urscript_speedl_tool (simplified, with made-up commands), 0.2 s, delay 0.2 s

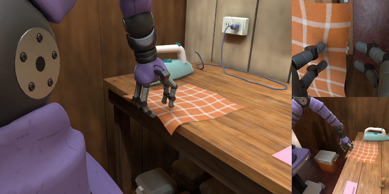R 36 306 716, 22 97 13, -83 26 -49, 48, tips 18 -32 146, 18 32 147, -18 32 147, -18 -32 147. Camera 1137, 0 36 93, 100 0 0

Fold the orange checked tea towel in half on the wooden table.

speedl(in_tool([0.042, 0.025, 0.039, 0.57, 0.01, -0.01]), a=5)
rq_move(158)
set_thumb([0.000, 0.000, 0.000])
set_index([0.000, 0.000, 0.000])
set_middle([0.000, 0.000, 0.000])
set_ring([0.000, 0.000, 0.000])
